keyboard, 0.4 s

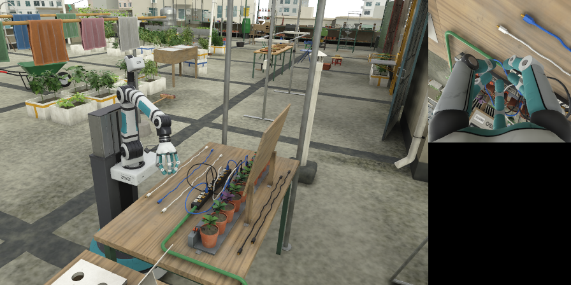R -210 785 1407, 14 91 -39, 81 12 58, 31, tips 0 -24 146, 22 -7 147, 14 19 146, -14 19 147, -22 -7 147. Base. Camera 983, 1 40 92, 100 -3 0

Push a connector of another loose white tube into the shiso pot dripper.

> a6 f80 s27 i8 q18 j14
